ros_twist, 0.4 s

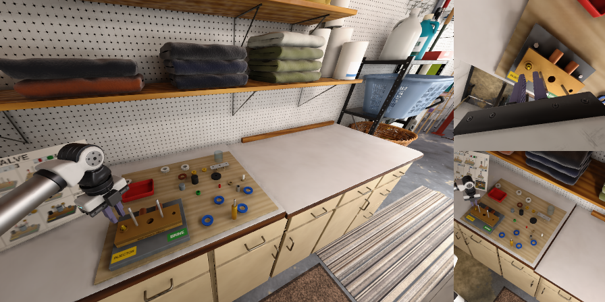R 674 167 134, 0 -1 -100, 72 -69 0, 16. Base. Camera 253 -35 557, 79 -33 -51, -39 -92 0

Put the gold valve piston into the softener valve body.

twist: {linear: {x: -0.004, y: -0.017, z: 0.113}, angular: {x: 0.00, y: 0.00, z: 0.00}}
gripper: {position: 0.044}
cmd_vel: {linear: {x: 0.000, y: 0.000}, angular: {z: 0.000}}
